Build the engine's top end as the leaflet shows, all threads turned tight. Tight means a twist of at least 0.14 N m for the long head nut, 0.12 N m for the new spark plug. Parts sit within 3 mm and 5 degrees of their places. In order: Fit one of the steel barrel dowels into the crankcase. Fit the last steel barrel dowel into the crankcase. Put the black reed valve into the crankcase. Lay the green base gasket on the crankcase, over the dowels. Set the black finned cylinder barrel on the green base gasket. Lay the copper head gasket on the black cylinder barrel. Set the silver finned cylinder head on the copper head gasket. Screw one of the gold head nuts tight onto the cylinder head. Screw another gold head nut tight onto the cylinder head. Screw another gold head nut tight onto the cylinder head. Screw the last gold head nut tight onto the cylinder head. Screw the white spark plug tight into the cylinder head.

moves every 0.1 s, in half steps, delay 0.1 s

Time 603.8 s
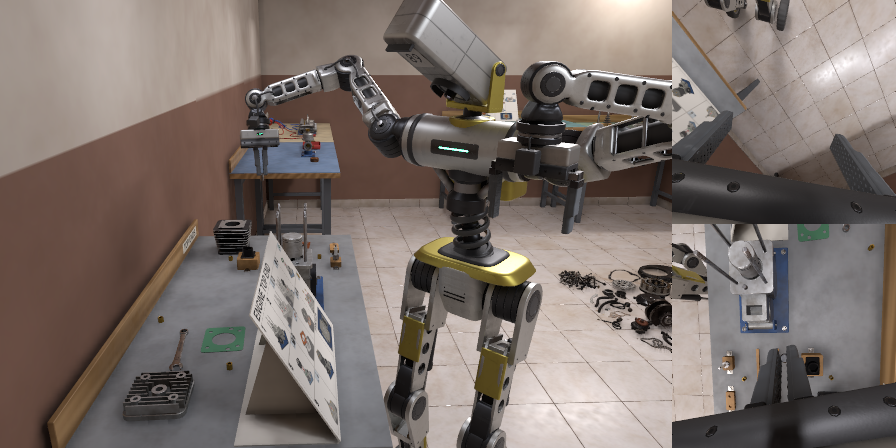C519 R445589617510595471405501469008e509518639 L574569443500600500572500431110e645526440

R515488443495418496500
R518490442495418496500e458506481
R519490443495418496500e459504479
R522492442496418494500
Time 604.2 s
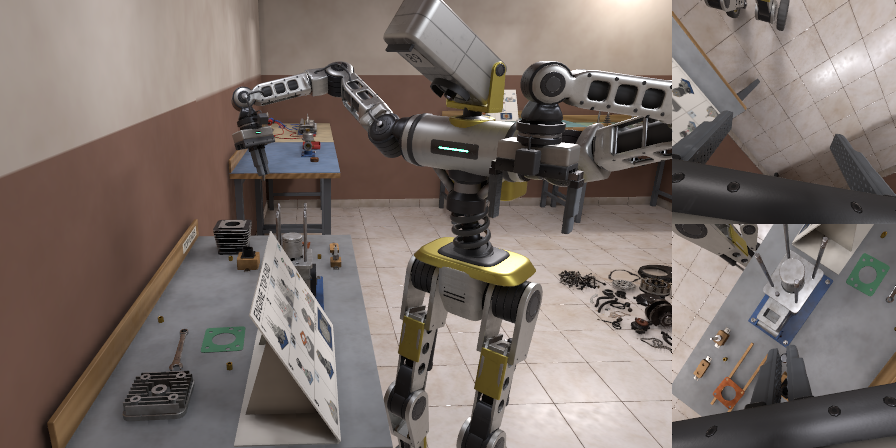C519 R448586605528594480440501420008e500521637 L574569443500600500572500431110e645526440

R522496442498418495500
R524500443498418495500
R526500442498418495500
R529502441501418494500e453522472
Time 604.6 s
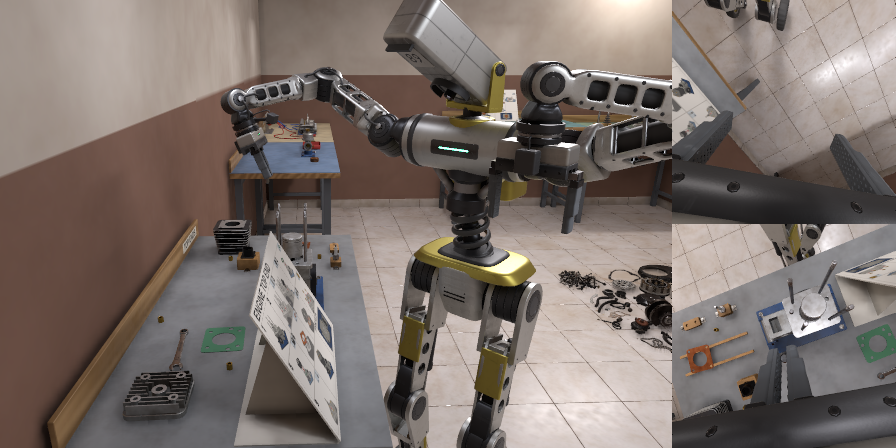C519 R453585593538592499497500400008e491526633 L574569443500600500572500431110e645526440

R532508440501420494500e456506462
R534514441501424494500e456510460
R535514443502428495500e460502458
R537520442504428495500e465472442
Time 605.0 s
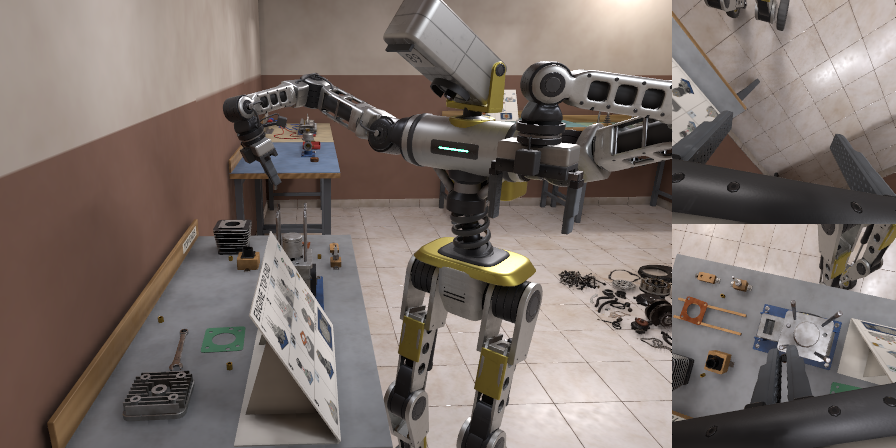C519 R459586580536590523553500416008e481530626 L574569443500600500572500431110e645526440

R545532435503424497500e469448422
R549546436502432496500
R545556446502446496500
R531564466499466497500
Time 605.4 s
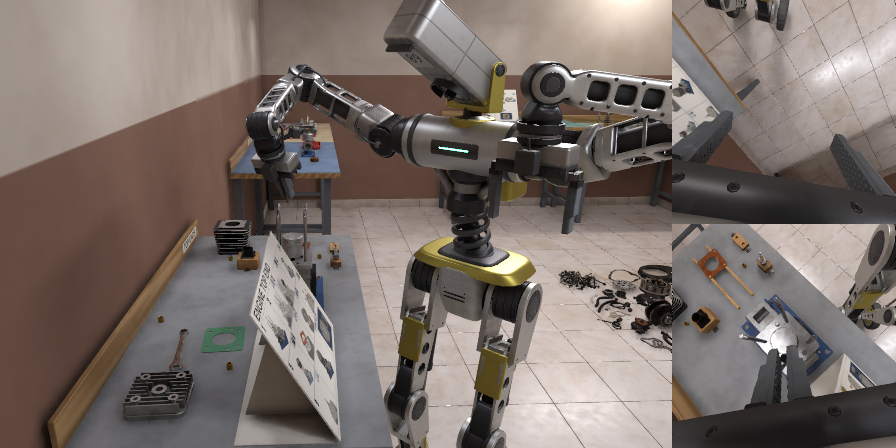C519 R468593568521588542589501455008e474522611 L574569443500600500572500431110e645526440

R514566484498486499500
R502564496
R498564499
R500564500
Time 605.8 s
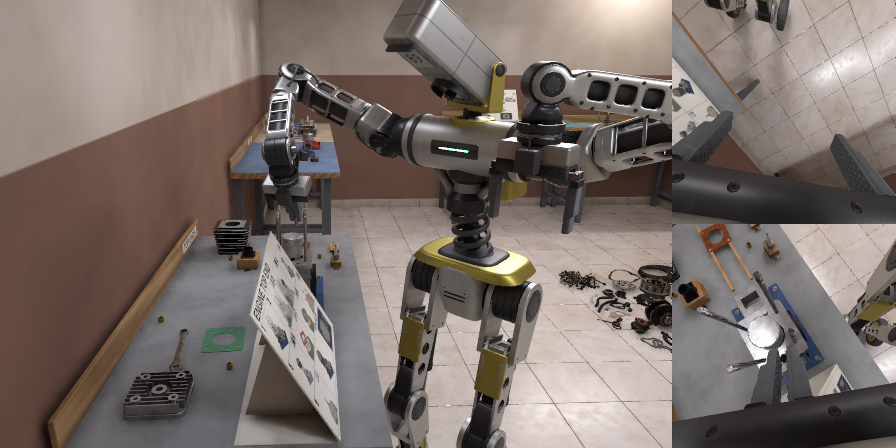C519 R473606563515588545595499469008e469522601 L574569443500600500572500431110e645526440

R500564500
R500560500
R499552502e488512473
R501542503e492506474
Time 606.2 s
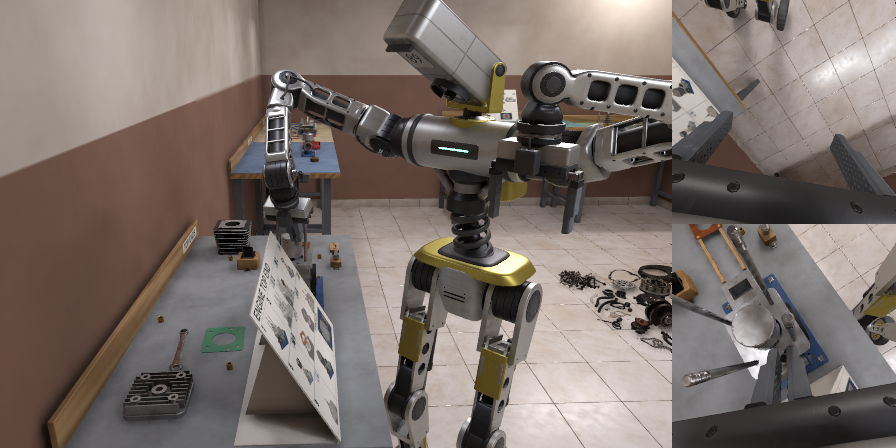C519 R473620563515588545595499469008e465527595 L574569443500600500572500431110e645526440

R500534504
R501530507
R503528508
R502520505
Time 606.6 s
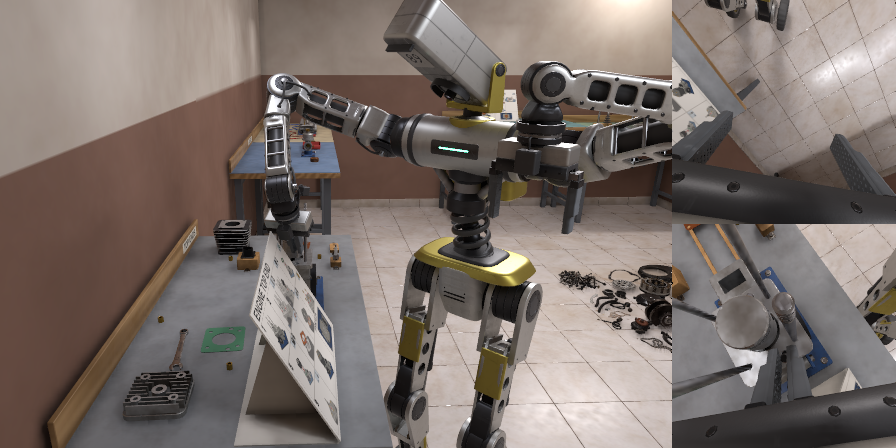C519 R473628564515588545595499469008e464529591 L574569443500600500572500431110e645526440

hold
R500502500
R500500500
hold
R497500501
R497504503
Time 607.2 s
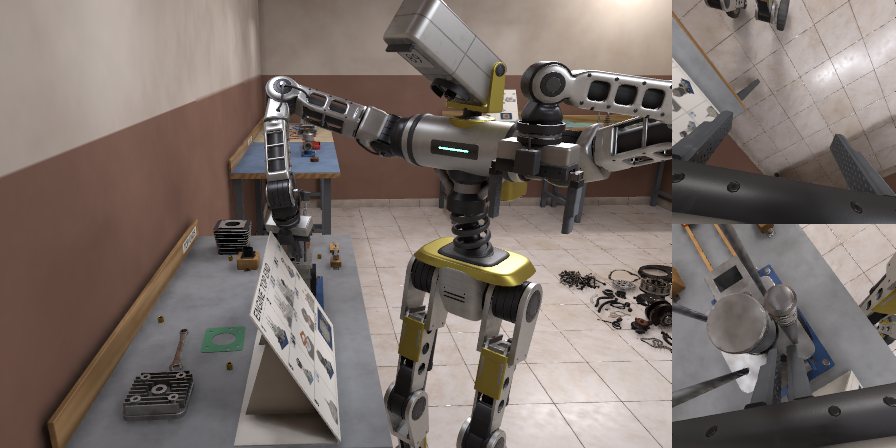C519 R473631565515588545595499469008e463530590 L574569443500600500572500431110e645526440

R497506503
R497508501
R498508499
R501508498
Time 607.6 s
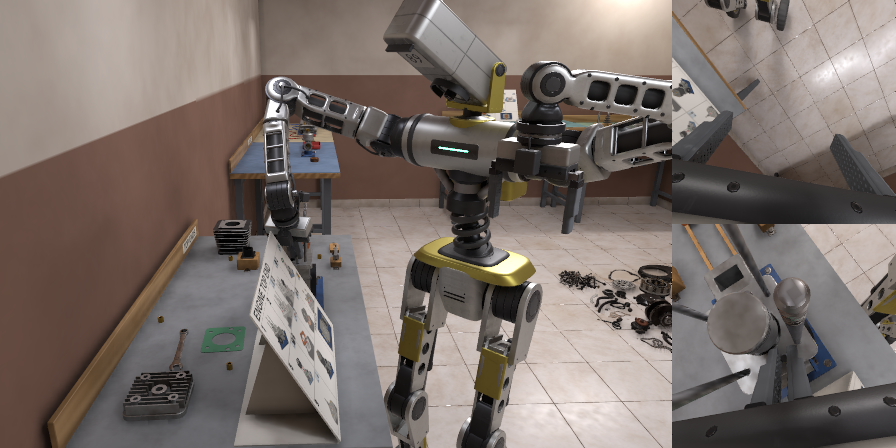C519 R472632565515588545595499469008e463531590 L574569443500600500572500431110e645526440

R500510500
R500512500
R500498500500500500500
hold
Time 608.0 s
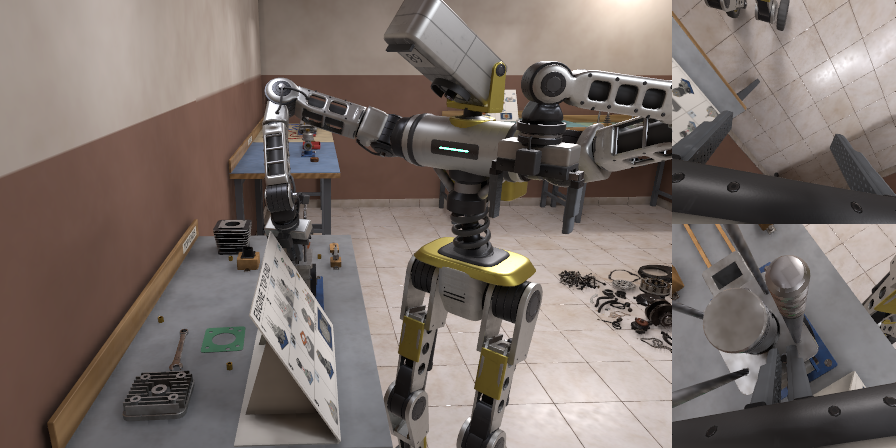C519 R472633565515588545595500469008e462531589 L574569443500600500572500431110e645526440

hold
hold
R500496500
hold
R500500500500500500500
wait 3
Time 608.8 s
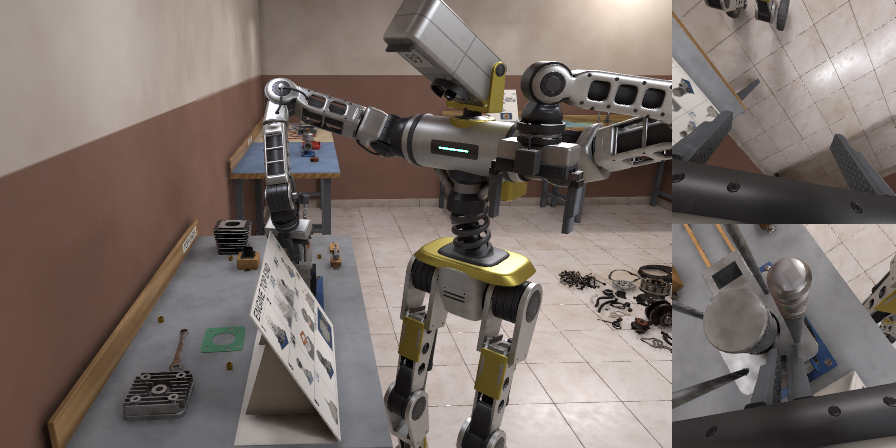C519 R472633565515588545595500469008e463531589 L574569443500600500572500431110e645526440

R500500500500500500510
R500500500500500500507
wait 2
R500498500
R503488503
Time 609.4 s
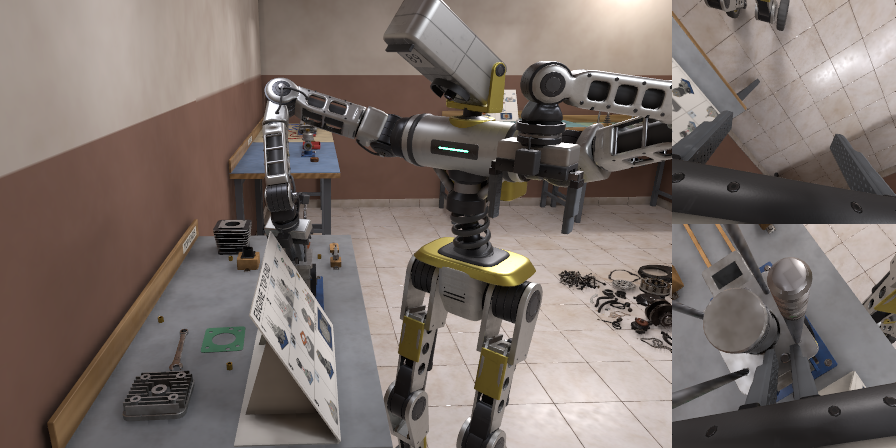C519 R472633565515588545595500469015e463531589 L574569443500600500572500431110e645526440

R503476508
R502480505
hold
hold
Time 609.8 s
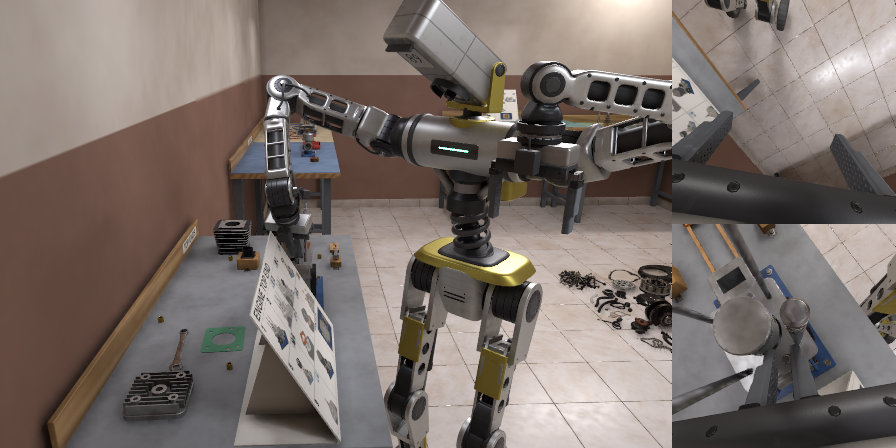C519 R472630566515589544595500469015e464530592 L574569443500600500572500431110e645526440

R503498503502500501485
hold
hold
hold
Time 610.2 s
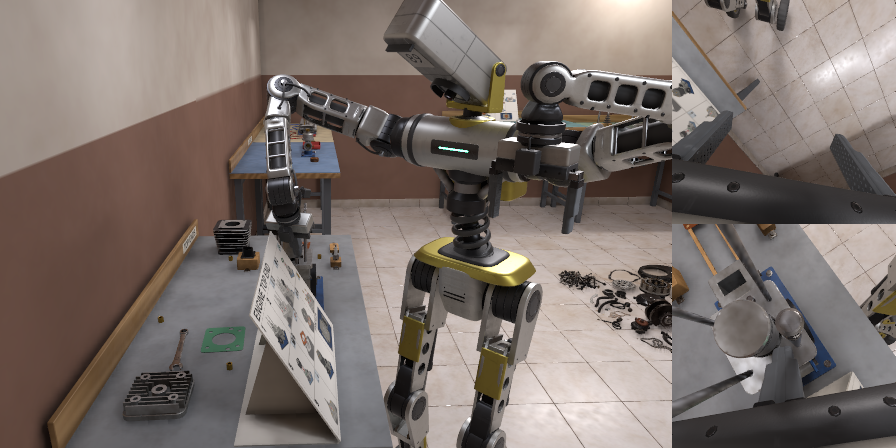C519 R473629566514588545595500469000e464529592 L574569443500600500572500431110e645526440

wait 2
R498506499
R498510499498502499500
R499512502
R501512503
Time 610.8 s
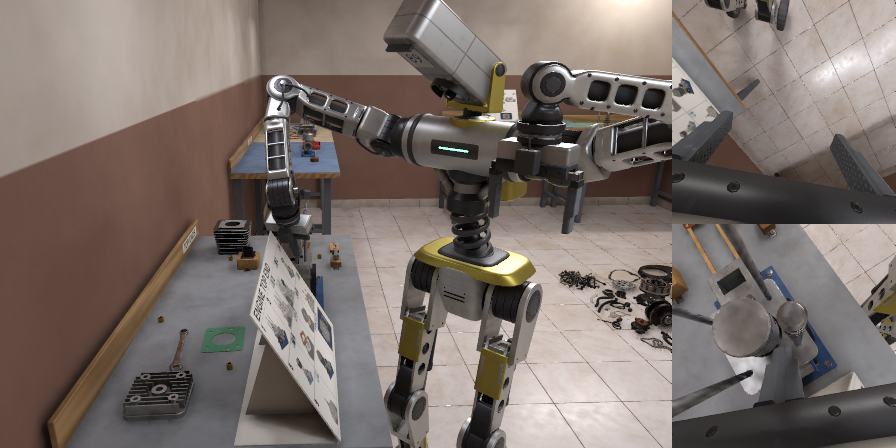C519 R473630566515588544595500468000e463530592 L574569443500600500572500431110e645526440

R503512503
R504514506
R503518508
R505522509
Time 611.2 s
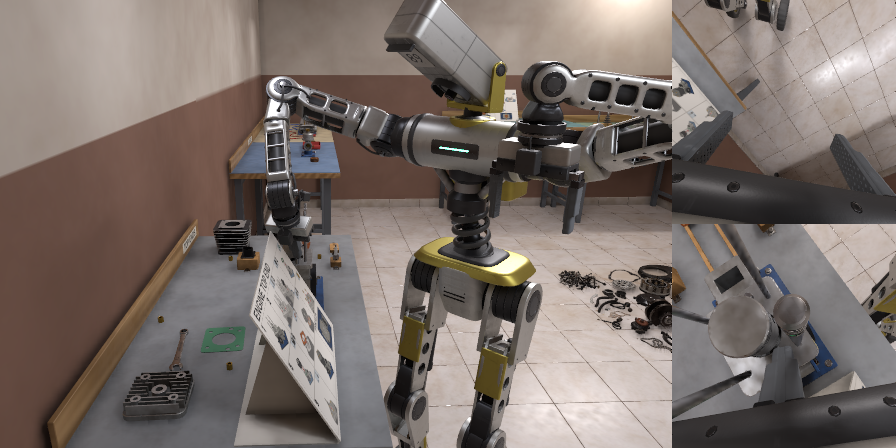C519 R473632566514589544595500468000e463531591 L574569443500600500572500431110e645526440

R505524509
R505526509
R505528509
R506528511
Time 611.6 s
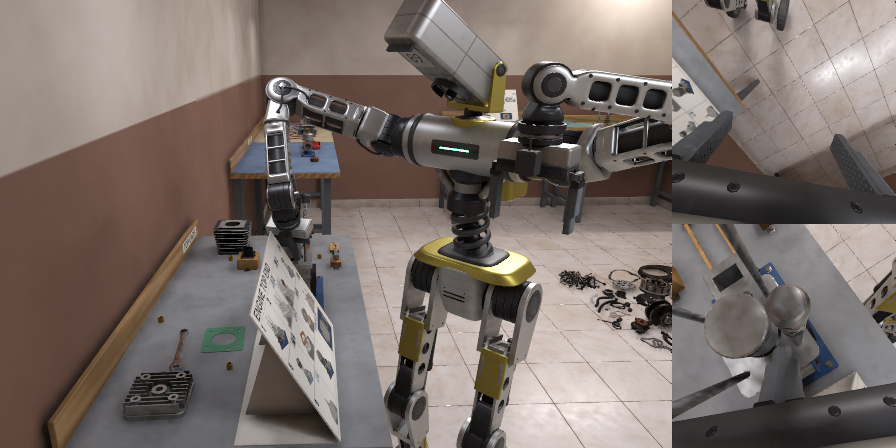C519 R473633566514589544595501469000e463531590 L574569443500600500572500431110e645526440

hold
hold
R501498503
R494464493499504497500
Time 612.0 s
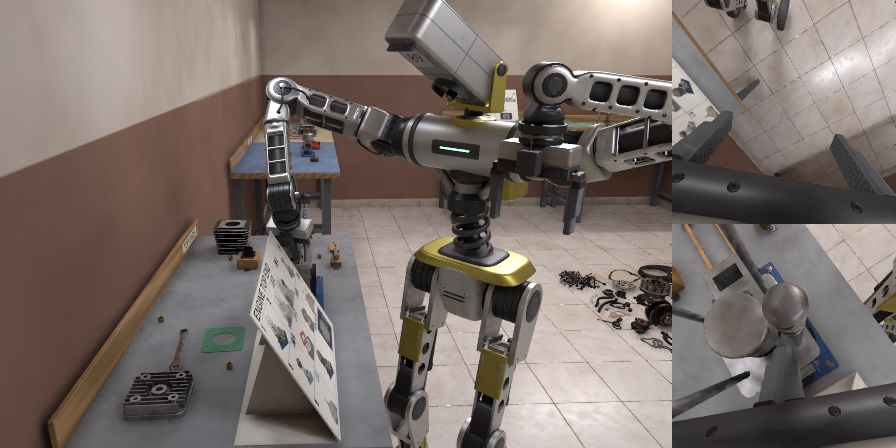C519 R473633566514589544595501469000e463531590 L574569443500600500572500431110e645526440

R479428477496506498500
R468408459493510501500
R452414450491518505500
R438428443489526506500
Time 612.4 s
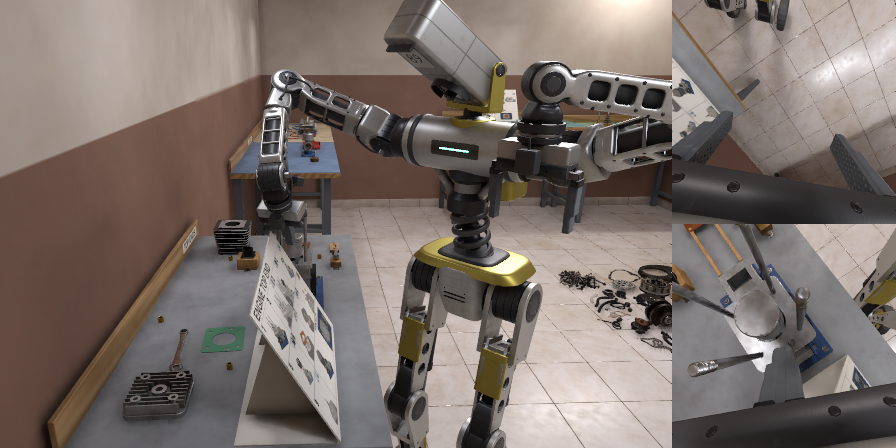C519 R468618560516590540593500463000e466526595 L574569443500600500572500431110e645526440

R425442442488538508500
R418456443488548508540
R410474451487560509540
R405490461488568512540
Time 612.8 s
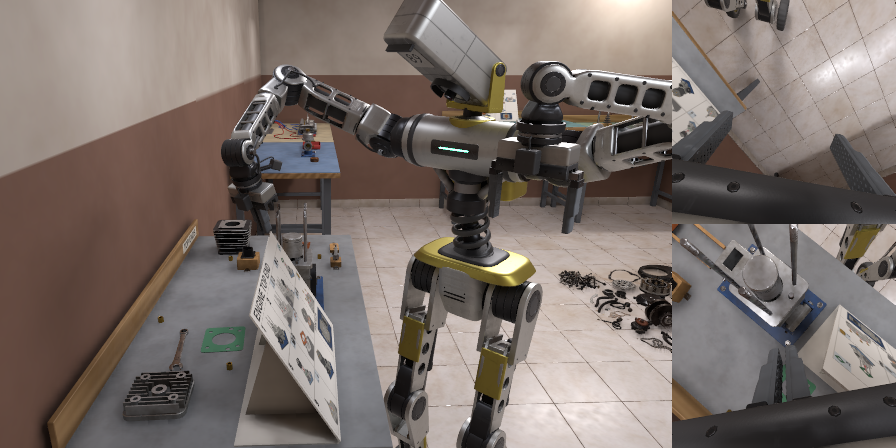C519 R451607548522594526577500437021e467523593 L574569443500600500572500431110e645526440

R410504477490576513519
R418514491494580513500
R430524510498582510500
R437530522499580508500
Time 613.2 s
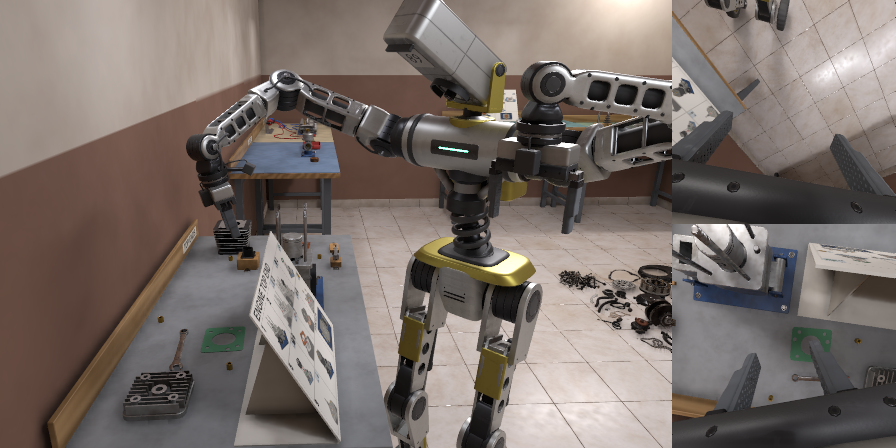C519 R433608544523597508531500405056e465526590 L574569443500600500572500431110e645526440

R447534535499580506500
R454534543499580506500
R463536553500582504500
R466538559501582503500
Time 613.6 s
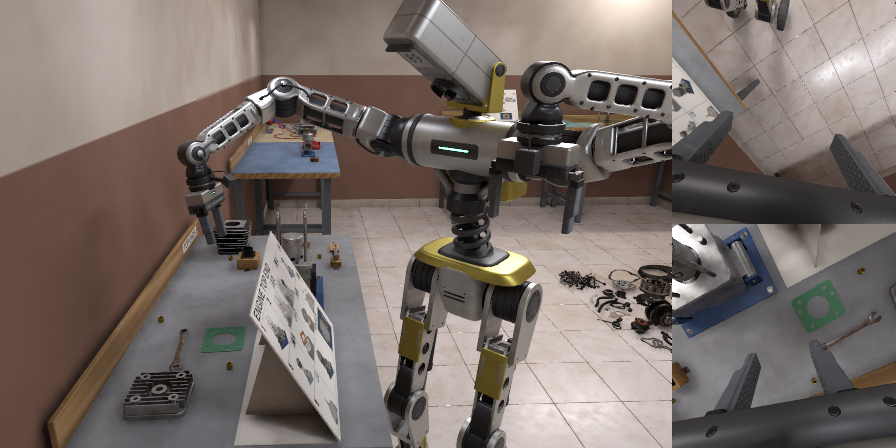C519 R422615552519598494472500404056e464531594 L574569443500600500572500431110e645526440

R472538566502582501500
R478538573500582500500
R484540578500580500500
R488540585500580500500
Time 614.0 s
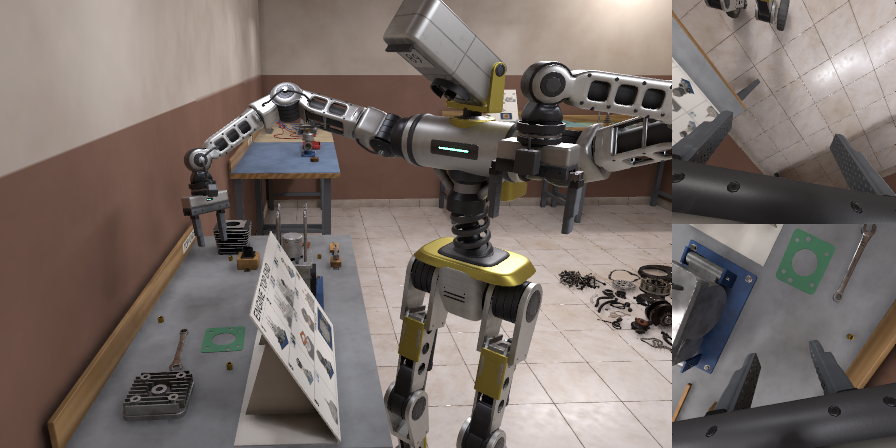C519 R417623567512598484422500437056e465535604 L574569443500600500572500431110e645526440

R492540591500582500500
R496540595498582499500e530516560
R501538599498578499500e529506548
R503538600498576499500e525494533
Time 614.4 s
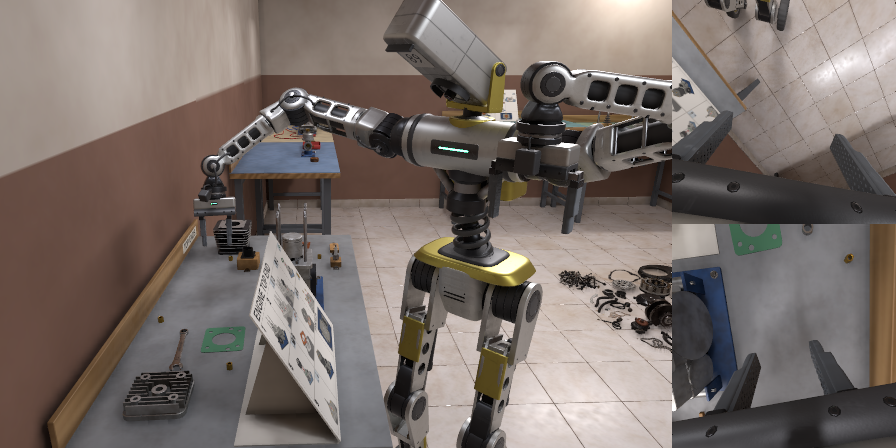C519 R415632586502598479400500492056e471539617 L574569443500600500572500431110e645526440

R507536604498574499500e521486523
R510534608497572501500
R515534608499566502500
R519534608499562502500
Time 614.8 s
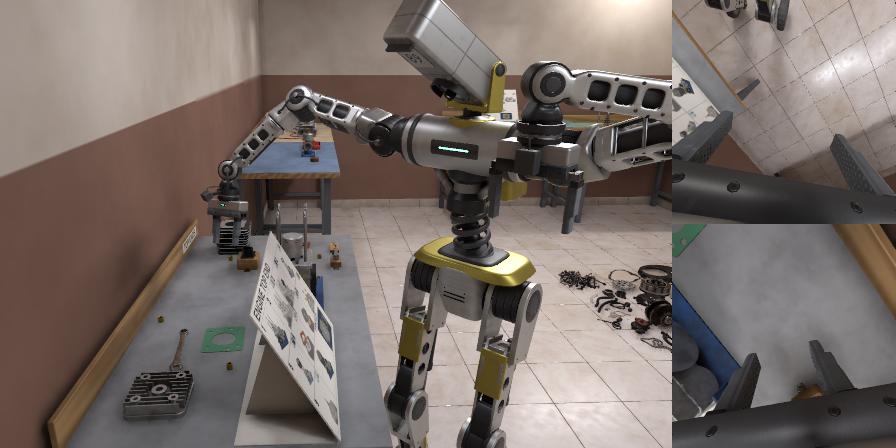C519 R417639608490597478410501545056e475538623 L574569443500600500572500431110e645526440

R522532607499558502500
R525532606499554502500
R528530598500542500500
R527526585500530500500
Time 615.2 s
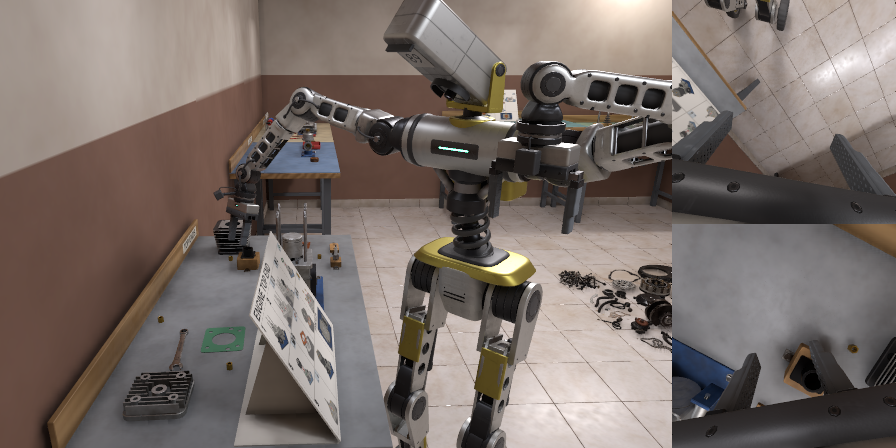C519 R421646630481597483436500577056e478539627 L574569443500600500572500431110e645526440

R521526556500518500500
R513528530
R506518511
hold
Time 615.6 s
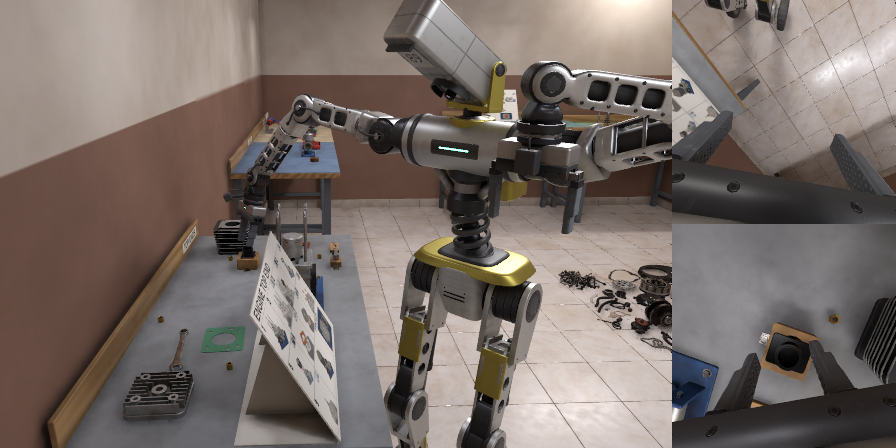C519 R425652641479597485445501583056e479543629 L574569443500600500572500431110e645526440

hold
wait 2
R499522502502504501500
R500542504501506503500
R501544503500506500500
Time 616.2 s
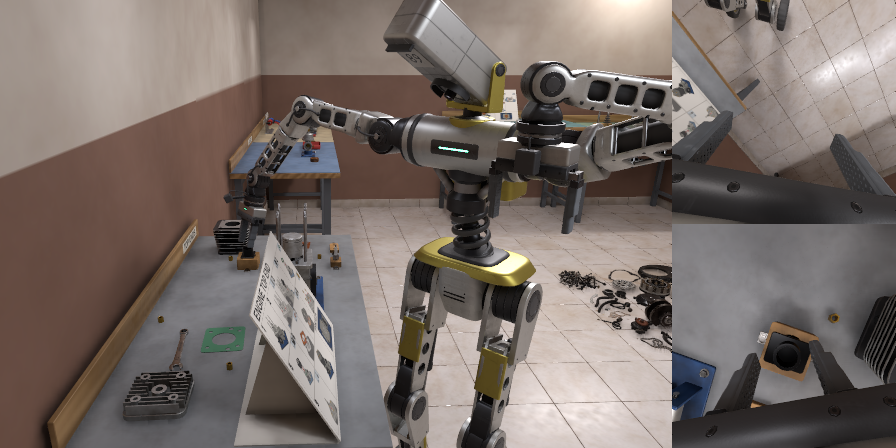C519 R425653641478597486446500584056e479545629 L574569443500600500572500431110e645526440

R499530502
R500516500
hold
hold
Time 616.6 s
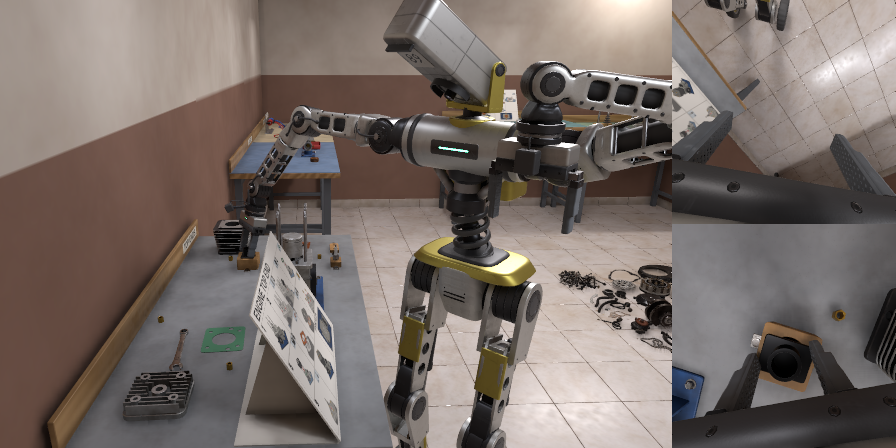C519 R425660641478597487448500585056e478551629 L574569443500600500572500431110e645526440

R500500500500500500460
R500500500500500500460
R500500500500500500465
hold
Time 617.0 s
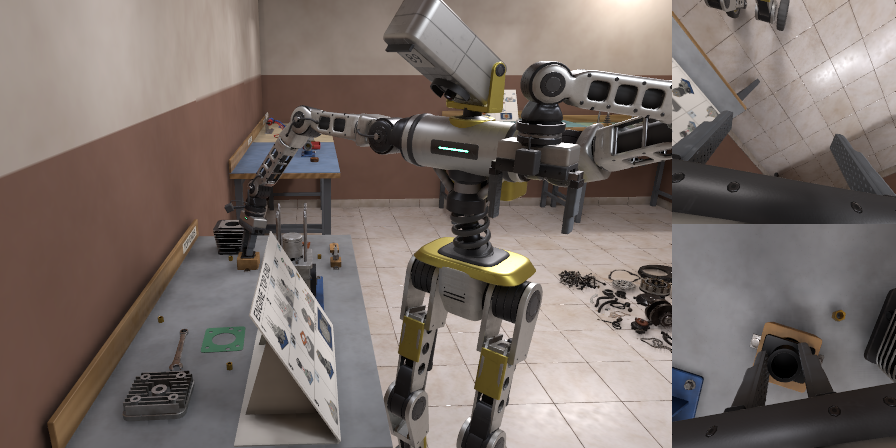C519 R425660641478597487448500585033e478551629 L574569443500600500572500431110e645526440

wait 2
R500480500
R500462500
R500448500
R504446495500494500500
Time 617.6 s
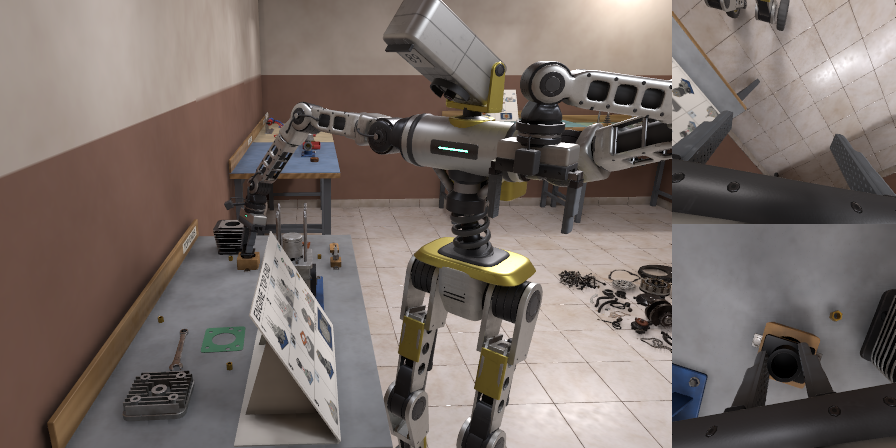C519 R425656642478597487448500585033e479547629 L574569443500600500572500431110e645526440

R516446483501474498500
R532446468504450495500
R548442452508436493500
R560440441508430493500
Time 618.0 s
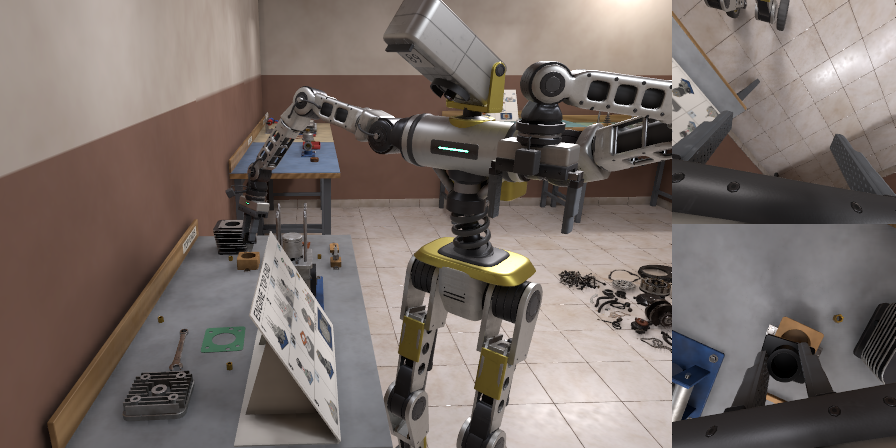C519 R429645638482597485433499574033e481536629 L574569443500600500572500431110e645526440

R567444434507428494500
R569448430504428495500
R572456427501426498500
R574466424498424499500e526450486
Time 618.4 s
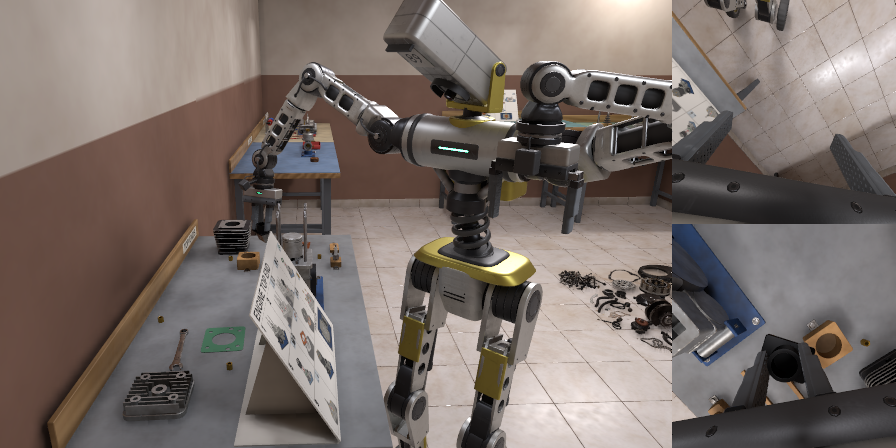C519 R442633625494599484405499531033e486520626 L574569443500600500572500431110e645526440

R575476422494422499500e523462488
R574484424490424498500e520476496
R572490429489432495500e517486501
R567496440491444496500
